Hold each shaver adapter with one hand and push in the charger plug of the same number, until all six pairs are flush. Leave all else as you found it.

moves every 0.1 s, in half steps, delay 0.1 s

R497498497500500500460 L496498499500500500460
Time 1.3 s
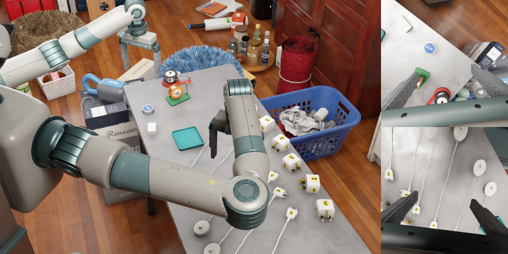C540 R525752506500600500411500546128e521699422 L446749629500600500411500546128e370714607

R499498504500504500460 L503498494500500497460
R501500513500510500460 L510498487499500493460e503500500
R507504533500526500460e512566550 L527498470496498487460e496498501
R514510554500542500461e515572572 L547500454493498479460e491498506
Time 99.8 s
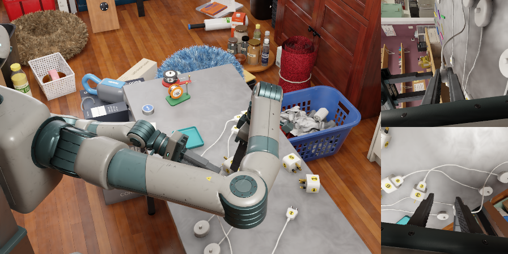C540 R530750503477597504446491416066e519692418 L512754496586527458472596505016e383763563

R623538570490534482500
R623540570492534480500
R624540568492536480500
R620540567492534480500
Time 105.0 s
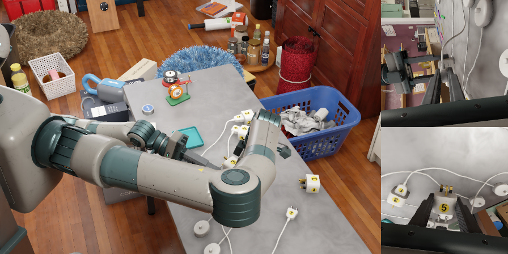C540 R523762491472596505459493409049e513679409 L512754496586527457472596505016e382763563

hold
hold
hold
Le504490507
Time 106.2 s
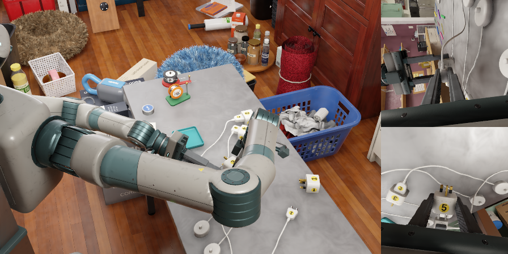C540 R522762491472596505459493409049e513679409 L512754496586527458472596505016e386750574

L499500499501500501500
L501500496
L506500494
L507502493
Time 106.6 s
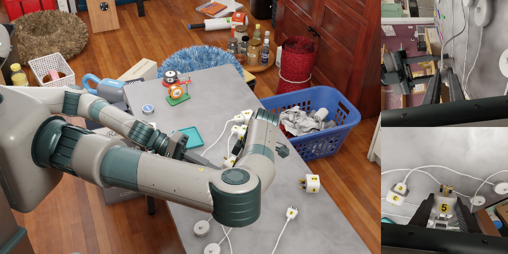C540 R522762491472596505459493409049e513678409 L512754496586528458472596505016e388742578

L507500493
L509502492
L510500493e511496489
R494496500 L510502493e511496489
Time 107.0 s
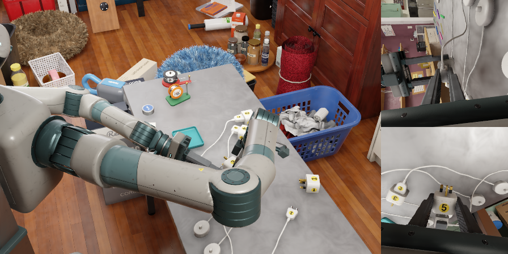C540 R522762491472596505459493409049e513678409 L514755495586528458471596505016e390742577

R493496501 L510502493e513496487
R489496503 L511502492e514496486
R489494503 L511502492e514496486
R486494506 L514502492e516496485
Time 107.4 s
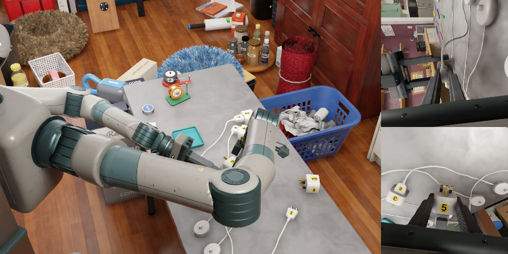C540 R522762491472596505458493409049e513678409 L516756494586528458472596505016e391741576

R484494507 L516502490e516496482
R482494507 L518504490e518496479
R497498500500500500500 L497498500e501498499
R494498500501500501500
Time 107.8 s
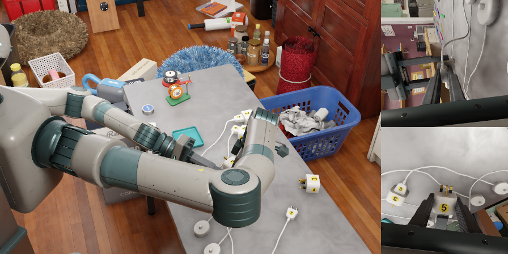C540 R522762491473596505458493410049e513679409 L517756494586528458472596505016e391741575

hold
hold
hold
hold
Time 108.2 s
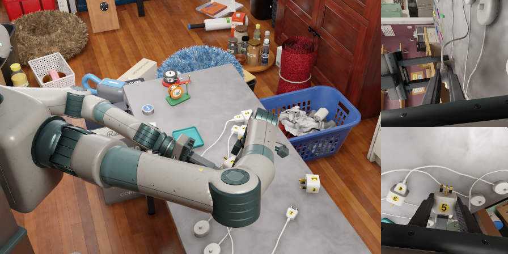C540 R522762491472596505458493409049e513678409 L516756494586528458472596505016e391741575

L497496500500498500519
R497498500501500501500
hold
L497498497
